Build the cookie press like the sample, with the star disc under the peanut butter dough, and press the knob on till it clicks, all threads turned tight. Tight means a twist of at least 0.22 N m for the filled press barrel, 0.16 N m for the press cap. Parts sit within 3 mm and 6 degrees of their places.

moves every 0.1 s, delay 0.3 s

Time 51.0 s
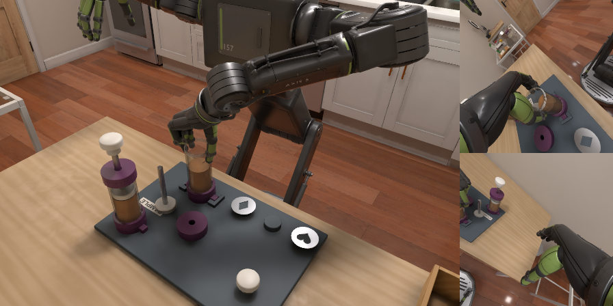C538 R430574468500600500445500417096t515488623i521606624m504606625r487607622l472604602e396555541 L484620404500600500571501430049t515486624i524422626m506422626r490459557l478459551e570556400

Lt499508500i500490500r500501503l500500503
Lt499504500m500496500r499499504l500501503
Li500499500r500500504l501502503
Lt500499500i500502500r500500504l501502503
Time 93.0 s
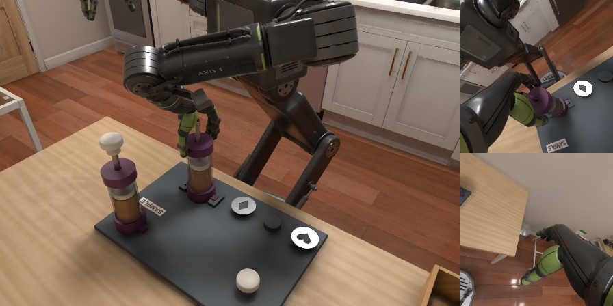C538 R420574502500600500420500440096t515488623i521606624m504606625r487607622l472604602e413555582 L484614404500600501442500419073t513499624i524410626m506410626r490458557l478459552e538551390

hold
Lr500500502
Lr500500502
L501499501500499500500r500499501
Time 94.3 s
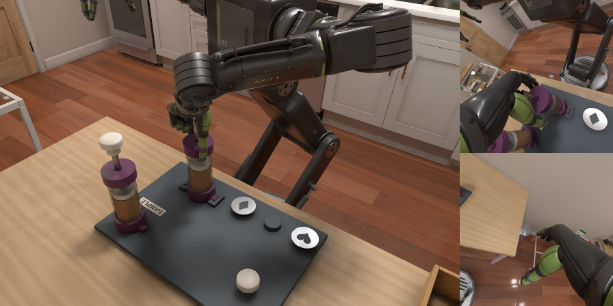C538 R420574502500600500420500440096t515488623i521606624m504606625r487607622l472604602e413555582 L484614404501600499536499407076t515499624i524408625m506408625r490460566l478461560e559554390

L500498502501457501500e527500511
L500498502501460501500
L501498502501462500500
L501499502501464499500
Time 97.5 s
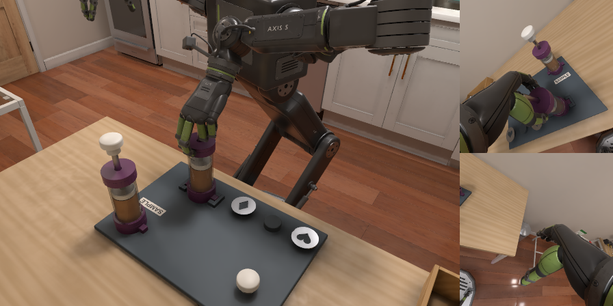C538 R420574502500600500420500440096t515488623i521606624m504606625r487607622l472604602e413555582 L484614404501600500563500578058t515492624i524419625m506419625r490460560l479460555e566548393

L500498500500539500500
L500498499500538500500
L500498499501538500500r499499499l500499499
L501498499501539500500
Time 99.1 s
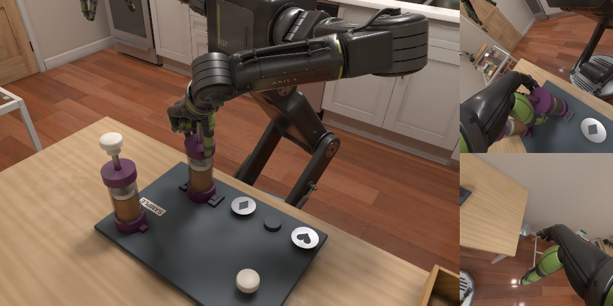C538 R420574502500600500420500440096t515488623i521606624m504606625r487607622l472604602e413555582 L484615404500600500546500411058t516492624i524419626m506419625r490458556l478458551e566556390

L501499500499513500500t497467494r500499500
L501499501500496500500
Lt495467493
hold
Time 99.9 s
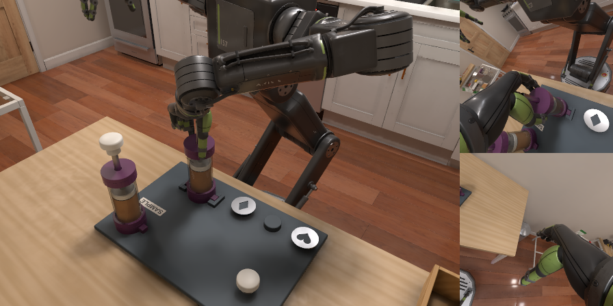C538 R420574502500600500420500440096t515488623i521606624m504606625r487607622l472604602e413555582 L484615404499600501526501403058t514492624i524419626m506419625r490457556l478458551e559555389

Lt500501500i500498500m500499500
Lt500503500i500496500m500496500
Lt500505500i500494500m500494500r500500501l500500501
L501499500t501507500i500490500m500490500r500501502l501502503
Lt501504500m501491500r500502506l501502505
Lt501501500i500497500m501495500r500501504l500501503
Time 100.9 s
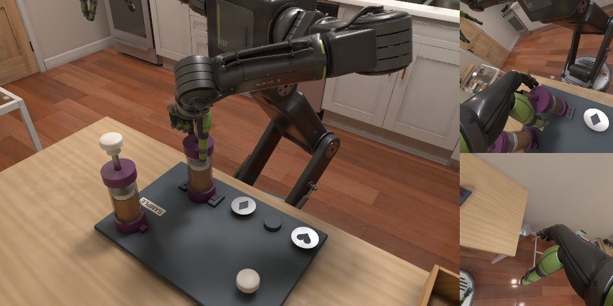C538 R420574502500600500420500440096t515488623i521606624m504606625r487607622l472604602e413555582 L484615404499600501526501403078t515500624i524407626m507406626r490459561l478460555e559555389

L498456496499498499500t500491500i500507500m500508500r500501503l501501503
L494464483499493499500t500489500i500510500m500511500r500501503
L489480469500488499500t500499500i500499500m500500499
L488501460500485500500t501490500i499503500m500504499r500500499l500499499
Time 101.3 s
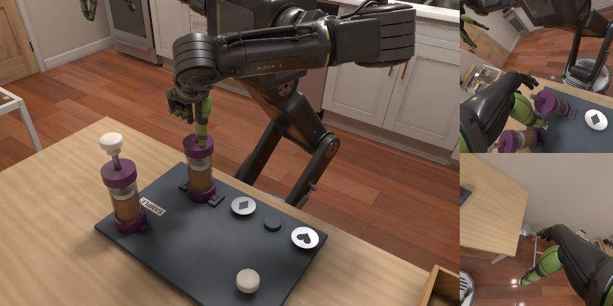C538 R420574502500600500420500440096t515488623i521606624m504606625r487607622l472604602e413555582 L484603404499600500526501403076t515499624i524408626m506408626r490459563l478460557e560551391

L492518457500483500500t500497500i500503500m500503500r500499500l500499500
L502525458500481500500i500502500r500500501
L512527460499481500500i500503500r500500501
L520526463499481501500t501491499i500504499m500504499r500500499l500500499
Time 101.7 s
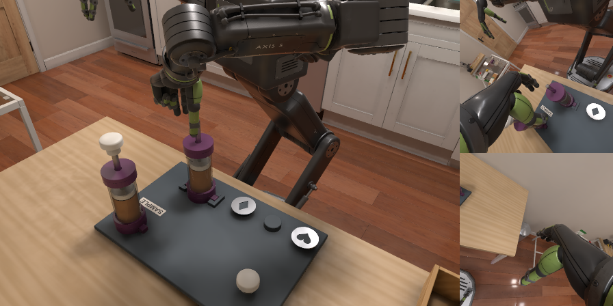C538 R420574502500600500420500440096t515488623i521606624m504606625r487607622l472604602e413555582 L480595392500600500541500409062t515491625i524413626m506414625r490460566l479461559e557548391

L525526466499480501500t501500500i500500499m500501500r500500499l500501500
L527526467499480500500t500502500i500501500m500499500r500500501
L526526467500481500500r500500501
L526526467500481500500i500501500
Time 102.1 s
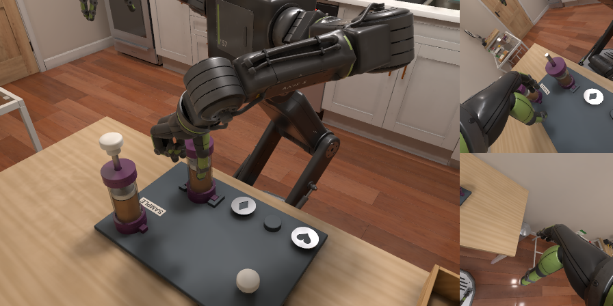C538 R420574502500600500420500440096t515488623i521606624m504606625r487607622l472604602e413555582 L484607373500600500566500425052t515486624i524418626m506419625r490460566l479460559e561555390

L527526467499481500500
L527525467499481500500
L525524470500482500500
L520520476500485500500
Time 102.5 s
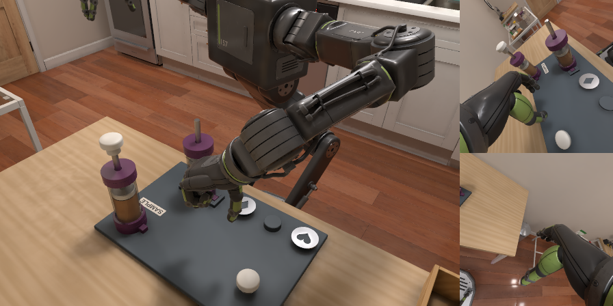C538 R420574502500600500420500440096t515488623i521606624m504606625r487607622l472604602e413555582 L496619358500600501585500448054t515487624i524419625m506418625r490460566l478461560e571562390

L514516482499489500500
L507512491499494500500
L503509498
hold
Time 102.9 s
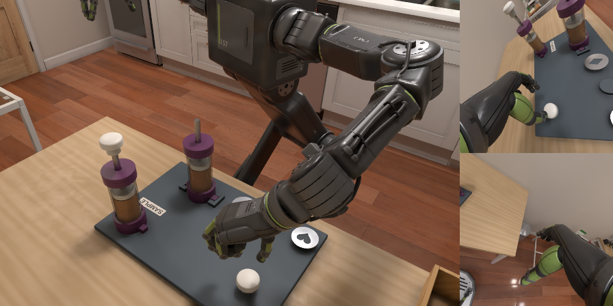C538 R420574502500600500420500440096t515488623i521606624m504606625r487607622l472604602e413555582 L508630345500600501596500472054t515487624i524419625m506418625r490460566l478461560e576568391

hold
hold
L500498501
hold
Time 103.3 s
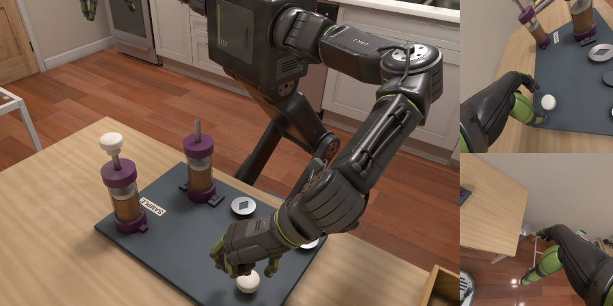C538 R420574502500600500420500440096t515488623i521606624m504606625r487607622l472604602e413555582 L510635342501600500597500478054t515487624i524419625m506418625r490460566l478461560e576569390

L500501502
L501507505
L502513507500500501500
L502516505
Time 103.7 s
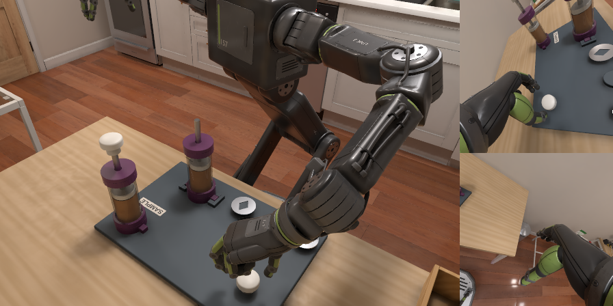C538 R420574502500600500420500440096t515488623i521606624m504606625r487607622l472604602e413555582 L510635342500600500597500478054t515487624i524419625m506418625r490460566l478461560e576569390

L501515503t500495500i500505500m500505500
L500511502
L500507501t500498500i500501500m500501500
L500503501t501487498i500506499m500505499r500500498l501499498
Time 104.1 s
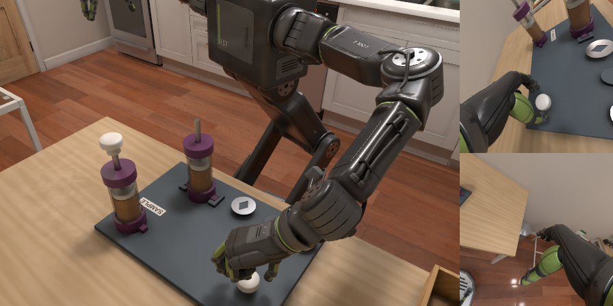C538 R420574502500600500420500440096t515488623i521606624m504606625r487607622l472604602e413555582 L510641344500600500597500478054t515487624i524419625m506419625r490460566l478461560e577571391

Lt500498500i500501500m500501500r500500499l501500500
Lt499502500r500500501
Lt499504501i500503501m500504501r500500501l500500501
hold
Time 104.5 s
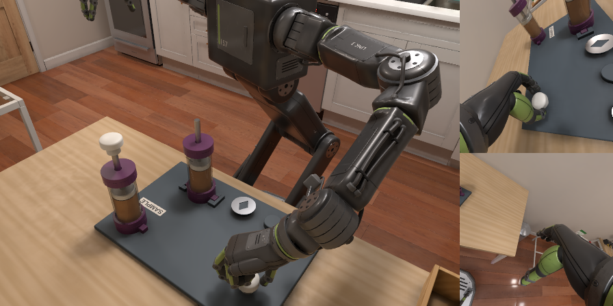C538 R420574502500600500420500440096t515488623i521606624m504606625r487607622l472604602e413555582 L510645344500600500597500477038t516478624i524425625m506424625r490460565l479461559e576572390

Li500505500m500505500
Li500506500m500506500
Li500506500m500506500
Li500506500m500503500
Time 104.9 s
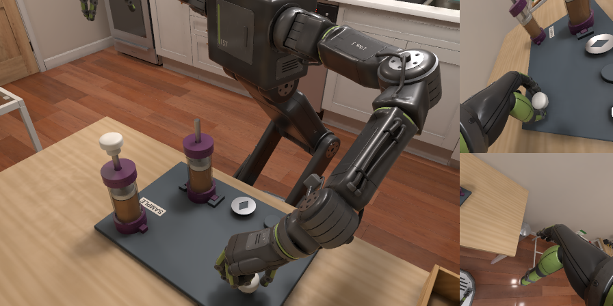C538 R420574502500600500420500440096t515488623i521606624m504606625r487607622l472604602e413555582 L510645344500600500597500477039t515482625i524428626m506428626r490460566l479461560e576572390

Lt501486498i499506499m500505498r500500499l500500499
Lt503467490i498513495m500513494r500500497l500500498
Lt505456483i497519492m499518491l501500497
Lt504465488i498516494m499516493r500500497
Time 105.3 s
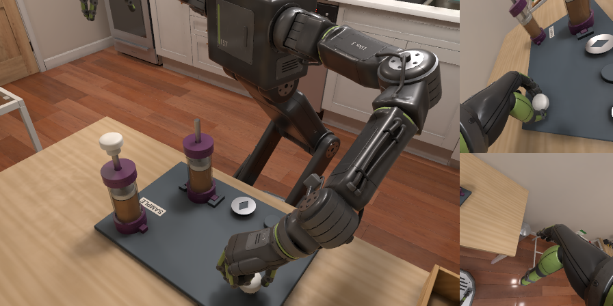C538 R420574502500600500420500440096t515488623i521606624m504606625r487607622l472604602e413555582 L510645344500600500597500477035t515483625i524434626m506432626r490460566l479461560e576572390

Li498517494r500500497l501499497
Lt503467489r500500497
Lr500500497l500500498
Lr500500497l500500498
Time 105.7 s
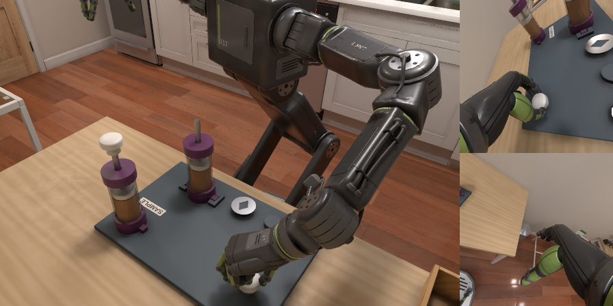C538 R420574502500600500420500440096t515488623i521606624m504606625r487607622l472604602e413555582 L510645344500600500597500477031t515479624i524433625m505433625r490460563l479461557e576572390

hold
Lr500499498l500499498
hold
L500498502
Lr499499499l500499499
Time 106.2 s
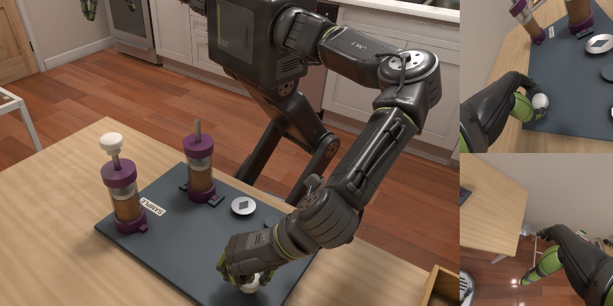C538 R420574502500600500420500440096t515488623i521606624m504606625r487607622l472604602e413555582 L510645344500600500597500477031t515479624i524433625m505433625r490460558l479460553e576572390

L500498502
L500498502
Lt502467488r500499499
hold
L499491504
L498481507
L494472516
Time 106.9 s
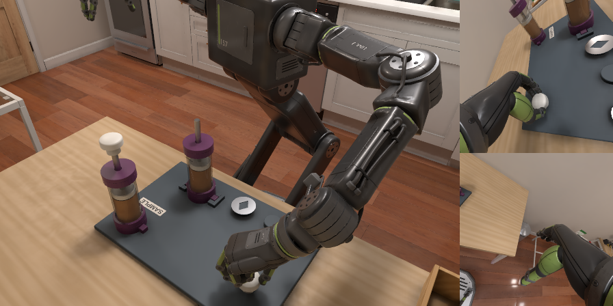C538 R420574502500600500420500440096t515488623i521606624m504606625r487607622l472604602e413555582 L510644344500600500597500477031t515479624i524433625m505433625r490458556l478458551e576571390

L489468527
L486466534
L485466536t503465488i497517494r500499499
L485466536t504461485i497520493m500519492
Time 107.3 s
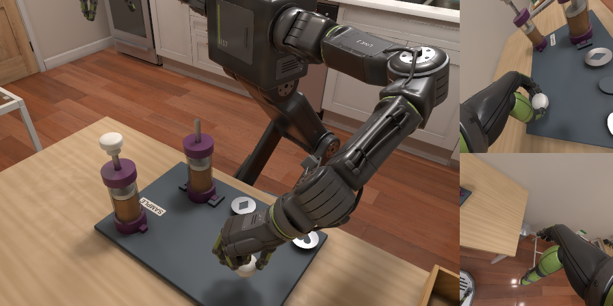C538 R420574502500600500420500440096t515488623i521606624m504606625r487607622l472604602e413555582 L508636349500600500597500478031t514479624i524433625m505433625r490458556l478458551e580571392

L486466536t505458483i497522492m500521491
L486466536t505455480i497523491m500522489
L486466536t505454480i497524491
L485466536m500523489
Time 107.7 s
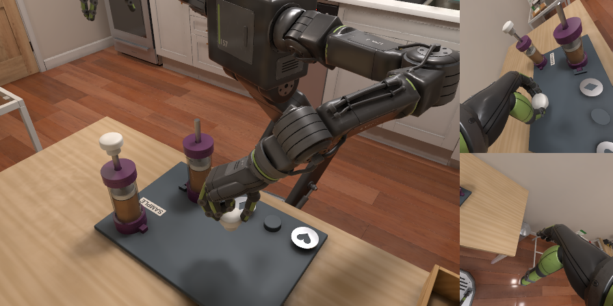C538 R420574502500600500420500440096t515488623i521606624m504606625r487607622l472604602e413555582 L501621364500600500597500478031t514479624i524433625m505433625r490457556l478458551e586571395

L485467535
L486467536
L486467536
L486467535t508454479
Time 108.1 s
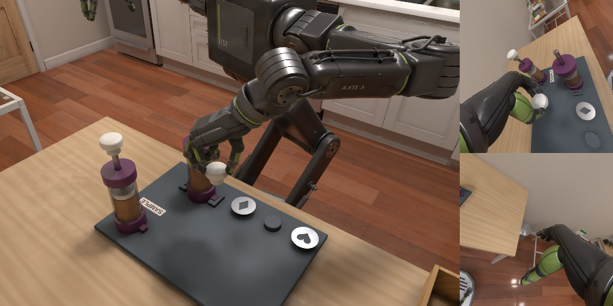C538 R420574502500600500420500440096t515488623i521606624m504606625r487607622l472604602e413555582 L494607379500600500598500478030t513479624i526435625m504433625r490457556l478458551e587568396

L486468534
L488473530500500499500
L490480524
L493489517
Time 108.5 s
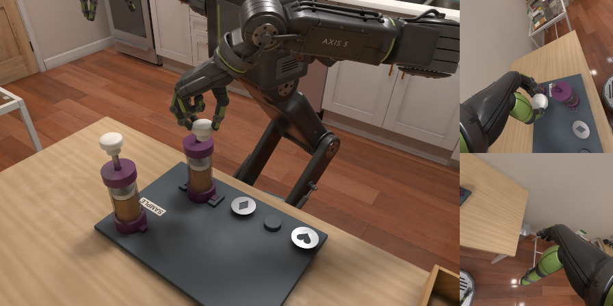C538 R420574502500600500420500440096t515488623i521606624m504606625r487607622l472604602e413555582 L487592394500600500598500478029t513478624i526435625m504433625r490457556l478458551e583559396

L497498510501500501500
L500504504
L501506502
L500506501
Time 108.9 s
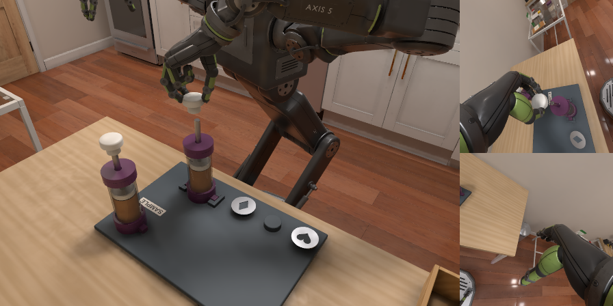C538 R420574502500600500420500440096t515488623i521606624m504606625r487607622l472604602e413555582 L483585403501600499598499478029t513478624i526435625m504433625r490457556l478458551e579550397

L500506501
L500504501t509454479i494523490
L501501501
hold
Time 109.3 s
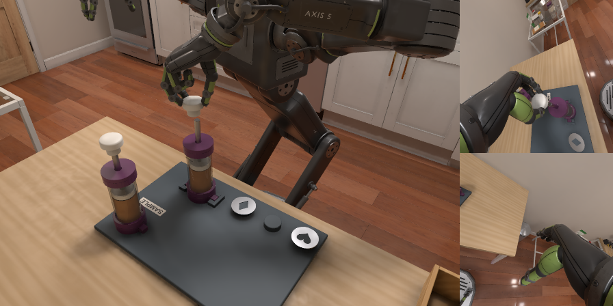C538 R420574502500600500420500440096t515488623i521606624m504606625r487607622l472604602e413555582 L482588404500600500598500478029t513478624i526435625m504433625r490457556l478458551e579551397

Lt505458483i499522492m503520491
Lt502466488i500518494m503516493l500499499
Lt500467488m502515493
hold
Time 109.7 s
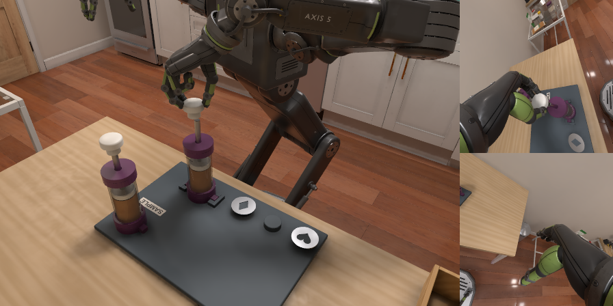C538 R420574502500600500420500440096t515488623i521606624m504606625r487607622l472604602e413555582 L482589404500600500598500478030t518479624i521433625m503434625r490457556l478458551e580551397

L501499500
hold
hold
hold
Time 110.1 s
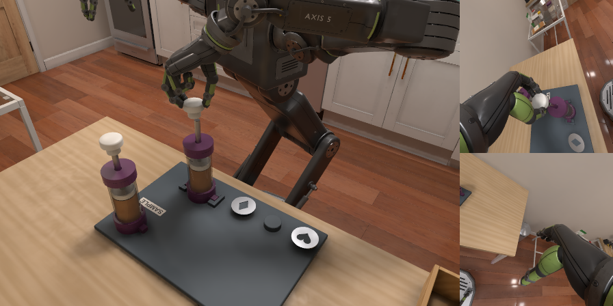C538 R420574502500600500420500440096t515488623i521606624m504606625r487607622l472604602e413555582 L482589404500600500598500478031t516479624i524434625m505433625r490457555l478457550e580551397

L501500502
L502501504
L503502504
L503502504
L502502503
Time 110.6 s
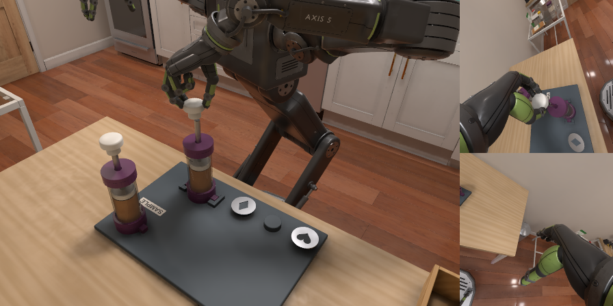C538 R420574502500600500420500440096t515488623i521606624m504606625r487607622l472604602e413555582 L483590404500600500598500478031t516479624i524434625m505433625r490457555l478457550e580552397

hold
L501501501
L501503501
L501504501
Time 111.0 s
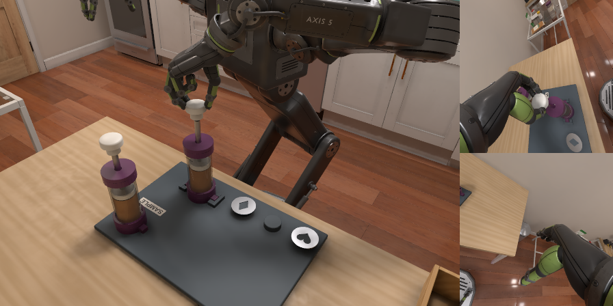C538 R420574502500600500420500440096t515488623i521606624m504606625r487607622l472604602e413555582 L483591405500600500598500478031t516479624i524434625m505433625r490457555l478457550e581553397

L500503501t501467489m501516493l500501501
L500503501
L501504501
L501504501
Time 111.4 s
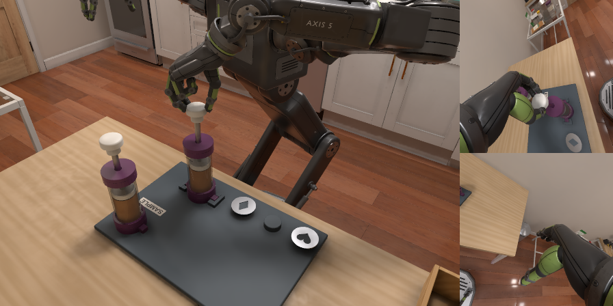C538 R420574502500600500420500440096t515488623i521606624m504606625r487607622l472604602e413555582 L484592405500600500598500478031t516479624i524434625m505433625r490457555l478457550e581553396

L501503501
L501503501
L500503501
L500503500t505467489
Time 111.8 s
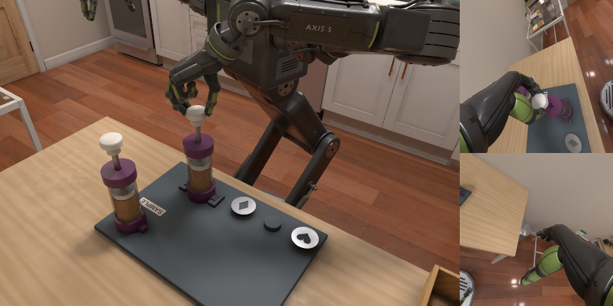C538 R420574502500600500420500440096t515488623i521606624m504606625r487607622l472604602e413555582 L483594405500600500598500478031t513479624i524434625m507432625r490457555l478458551e581554396

L501504500t505465488i496518494m499517493
L501499501t506460484i496520492m499520491
hold
hold
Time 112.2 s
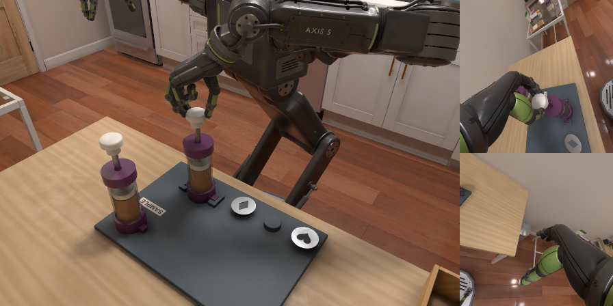C538 R420574502500600500420500440096t515488623i521606624m504606625r487607622l472604602e413555582 L483596405500600500598500478031t513479624i524434625m507432625r490457555l478458551e581555396

Lt506460485i497520493
hold
hold
L501502500t505466488i498517494m499516493
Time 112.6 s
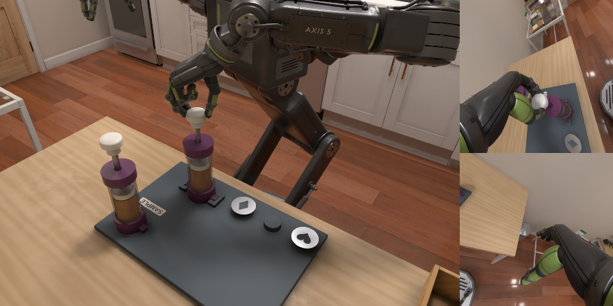C538 R420574502500600500420500440096t515488623i521606624m504606625r487607622l472604602e413555582 L483596405500600500598500478031t514479624i523434625m507432625r490457555l478458551e581554396

L501505500
L501507500t506464487i497518494m499517493
L501510500t506459485i496520493m499519492
L501512500t507456481i496522491m499521490
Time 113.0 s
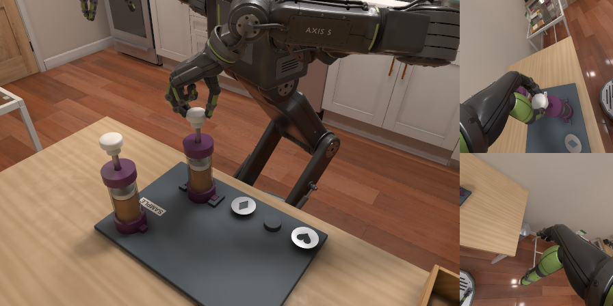C538 R420574502500600500420500440096t515488623i521606624m504606625r487607622l472604602e413555582 L483596405500600500598500478031t514479624i524434625m506432625r490457555l478458551e581555396

L501514500t506454479i497522491m500522489
L501515499m501522490
L501515499
L501516499
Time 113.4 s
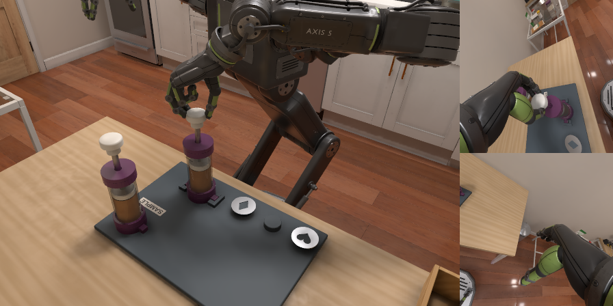C538 R420574503500600500420500440096t515488623i521606624m504606625r487607622l472604602e413555582 L483596406499600500598501478030t514479624i522434625m504433624r490457555l478458551e581555396

hold
hold
L502510499t503474493i499511497m499512496
L502504499t501500500i500501500m500501500
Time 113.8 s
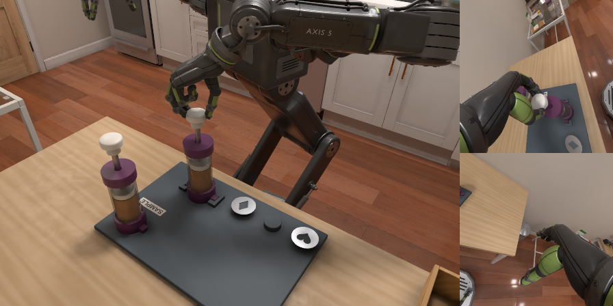C538 R421574503500600500420500440096t515488623i521606624m504606625r487607622l472604602e413555582 L483596406498600499598501479031t514480623i523435624m507433624r490457555l478458551e581555396

L501500499t500502500i500498500m500498500
L501497499i499500500m501500500
L501497500t500501500i499498500m500498500
Lt500503500i499496500m500496500
Lt501507500i500488500m500489500r500501502l500500503
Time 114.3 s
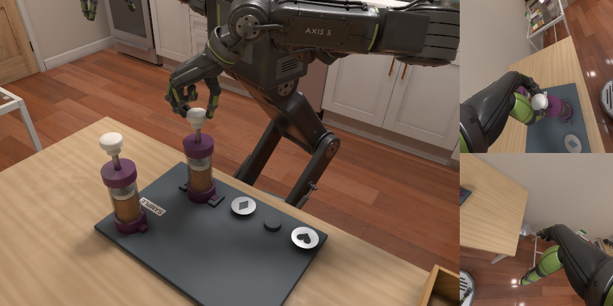C538 R420574502500600500420500440096t515488623i521606624m504606625r487607622l472604602e413555582 L483596405500600500598500478035t514482624i524434625m506431625r490457555l478458551e581555396

Lt501504500m500492500r500502506l501502505
Lt501501500r500501504l501501503
L501497501t500503501i501494501m500494501r500501506l501501504
L501489501t500509501i501490501m500490501r500501505l501501504
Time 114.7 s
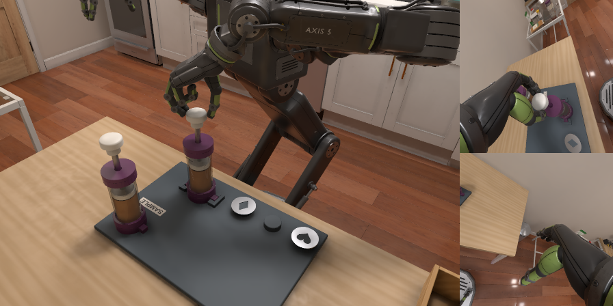C538 R420574502500600500420500440096t515488623i521606624m504606625r487607622l472604602e413555582 L484596405500600500598500478044t514486624i523427625m507426625r490457556l478458552e581554396

L502480500500498500500r500501505
L510476495500492500500r500500502
L520475489500485500500r500500501l500500501
L528478484500479500500
